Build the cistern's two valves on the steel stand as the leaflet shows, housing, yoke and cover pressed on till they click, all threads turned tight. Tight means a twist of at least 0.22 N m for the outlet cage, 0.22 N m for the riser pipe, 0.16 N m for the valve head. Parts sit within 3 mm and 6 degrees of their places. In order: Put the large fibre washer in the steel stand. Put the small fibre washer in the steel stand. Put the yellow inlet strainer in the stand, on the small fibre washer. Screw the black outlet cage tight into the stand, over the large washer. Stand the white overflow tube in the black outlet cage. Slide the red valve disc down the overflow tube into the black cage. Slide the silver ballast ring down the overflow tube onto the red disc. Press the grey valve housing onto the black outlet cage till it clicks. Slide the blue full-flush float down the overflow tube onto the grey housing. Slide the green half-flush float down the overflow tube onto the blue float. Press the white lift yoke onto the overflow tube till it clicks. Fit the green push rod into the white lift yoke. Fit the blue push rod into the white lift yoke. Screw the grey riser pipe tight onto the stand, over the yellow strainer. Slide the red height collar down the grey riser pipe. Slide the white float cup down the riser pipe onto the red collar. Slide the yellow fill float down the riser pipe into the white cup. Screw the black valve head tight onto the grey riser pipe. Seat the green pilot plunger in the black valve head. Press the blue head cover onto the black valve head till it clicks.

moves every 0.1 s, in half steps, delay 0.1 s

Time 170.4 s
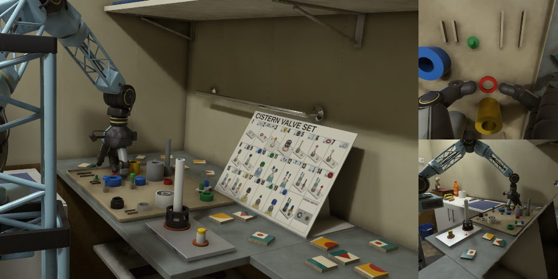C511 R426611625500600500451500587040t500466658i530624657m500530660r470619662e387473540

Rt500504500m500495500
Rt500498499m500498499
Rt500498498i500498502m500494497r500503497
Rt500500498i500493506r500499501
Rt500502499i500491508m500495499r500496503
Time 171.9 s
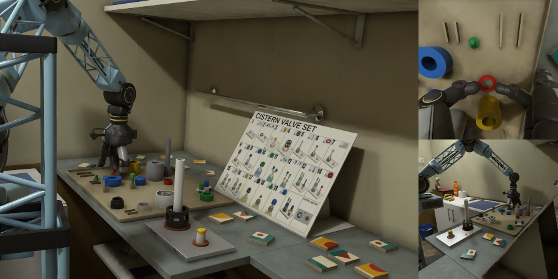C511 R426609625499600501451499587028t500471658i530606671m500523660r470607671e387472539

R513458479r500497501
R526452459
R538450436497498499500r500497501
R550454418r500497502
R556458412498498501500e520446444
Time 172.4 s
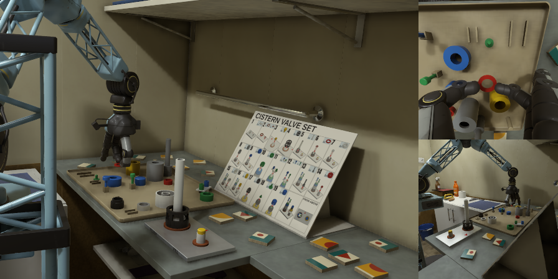C511 R431598617500600500450500587028t500471658i530605672m500523660r470602672e389463532

R560458410e521448441
R560458410500498500500e522450443
R560462410e524454442
R562462409
R560462410498498501500
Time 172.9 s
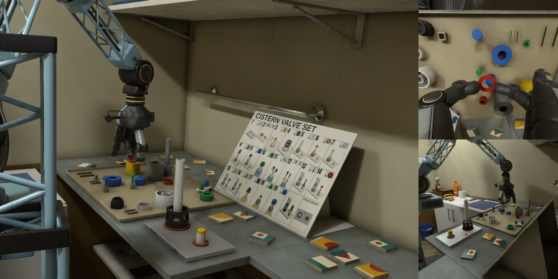C511 R446588595500600501449499586028t500471658i530605672m500523660r470600674e395449517

R560462410
R560464410
R560466410497498499500
R562464409
R562464409
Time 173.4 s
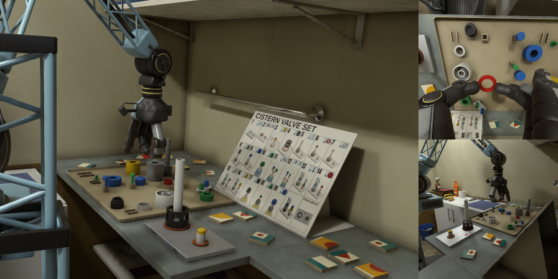C511 R461579572500600501448499585028t500471658i530605672m500523660r470600674e402440501

R560464410
R559468408498498501500
R558468406e510480450
R558468404
R556470405
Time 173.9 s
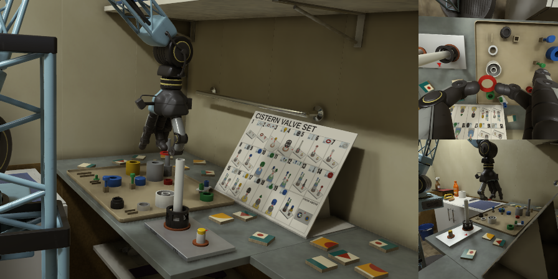C511 R477570548500600501446499584028t500471658i530605672m500523660r470600674e406434487

R550474408
R544480412
R536486424
R528492436
R518498456
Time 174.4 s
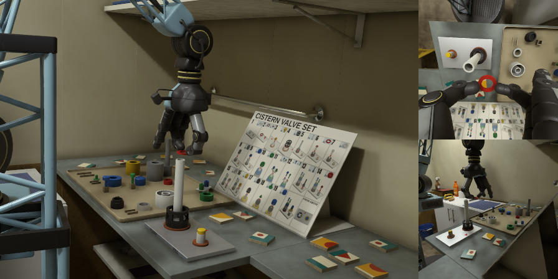C511 R489564526500600501446499584028t500471658i530605672m500523660r470600674e409430475

R510498472
R505498485
R501500493
R501500497
hold
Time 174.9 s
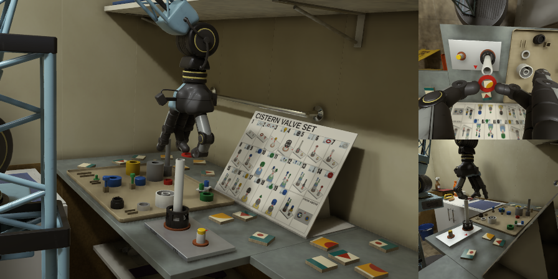C511 R492564519500600500446500584028t500471658i530605672m500523660r470600674e409429472

hold
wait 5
R496500495
R490500491
R481500486502498499500
R476502484
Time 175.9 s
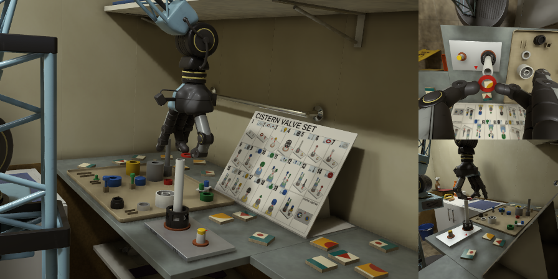C511 R492564518500600500447500584028t500471658i530605672m500523660r470600674e409429471

R478504488
R485506491
R492506497
R497506497
R499506498
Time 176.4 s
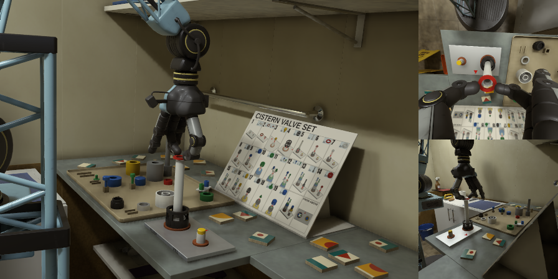C511 R487565515500600501446500584028t500471658i530605672m500523660r470600674e407428467

R500508500
R500506500
R500506500
hold
hold
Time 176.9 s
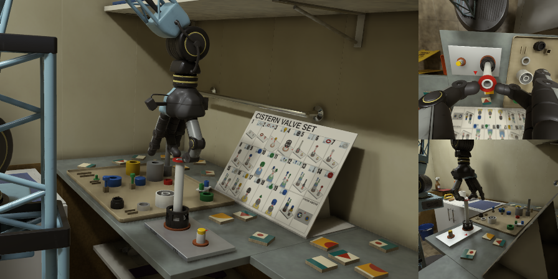C511 R487566515500600501446500584028t500471658i530605672m500523660r470600674e407428468

hold
hold
R500506500
R500514500
R500528500
R500540500
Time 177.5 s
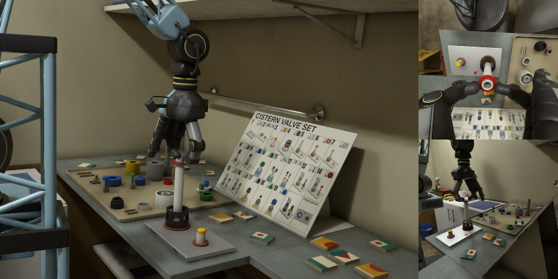C511 R487568515500600501446500584028t500471658i530605672m500523660r470600674e408428469

R500556500
R500566500
R497566499
R497558499
R499546498
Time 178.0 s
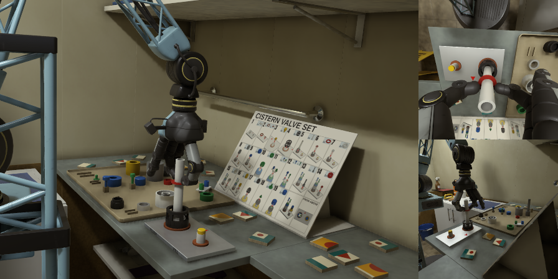C511 R487582515500600500446500584028t500471658i530605672m500523660r470600674e413432479

R500536500
R500524500
R500514500
R500506500
hold
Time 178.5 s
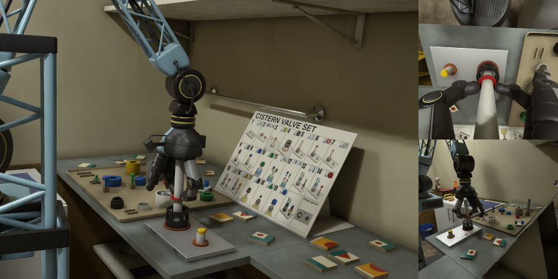C511 R487590515500600500446500584028t500471658i530605672m500523660r470600674e417435485

hold
Rt500503499i500505497m500496499
Rt500501500i500502499m500499500
Rt500499500i500501500m500501500
hold
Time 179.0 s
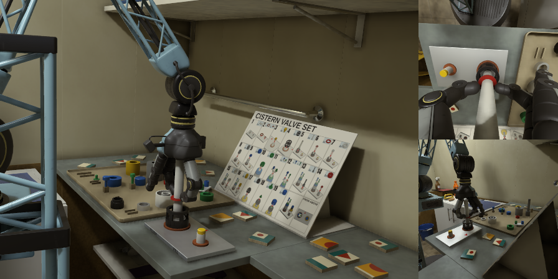C511 R487591515500600501446500584028t500472658i530606672m500523660r470600674e417435485

Rt500498500i500499501m500501500
Rt500496500i500508495m500505500r500510494
Rt500494500i500513491m500508500r500516490
Rt500496500i500514489r500516489
Ri500512491r500514489
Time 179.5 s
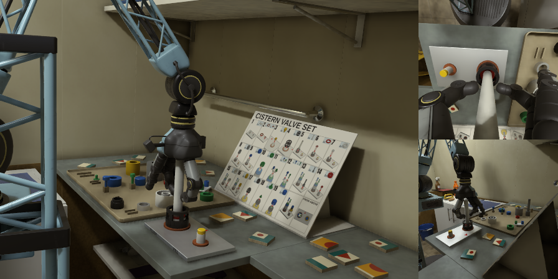C511 R487591515500600501446500584036t500468658i530611668m500527660r470608670e417435485

Ri500508493r500510492
Rr500507494
Rr500504497
Ri500504496r500502498
hold
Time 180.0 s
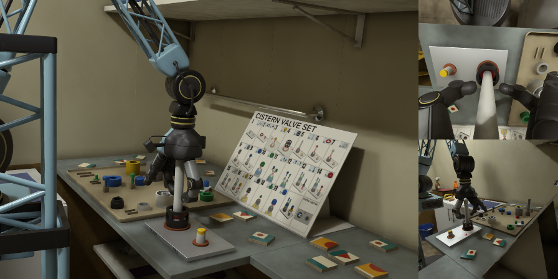C511 R487591515500600501446500584042t500466658i530621660m500531660r470624657e417435485

hold
R500496500
R500492500
R500490500
R500492500
hold
R500498500
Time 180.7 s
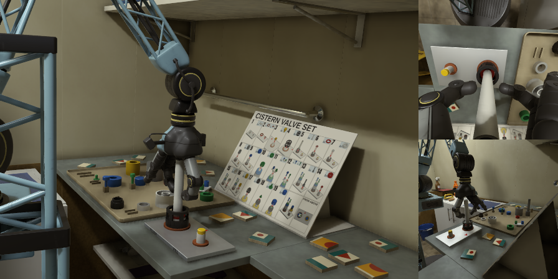C511 R487589515500600501446500584042t500466658i530622660m500531660r470624657e416434484

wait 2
Rt500498502i500503497m500503502r500499501
Rt500487512i500495504m500515512r500491508
Rt500468520i500484511m500536519r500479515
Rt500450516i500475515m500545516r500471518
Rt500455507i500481510m500538506r500474514
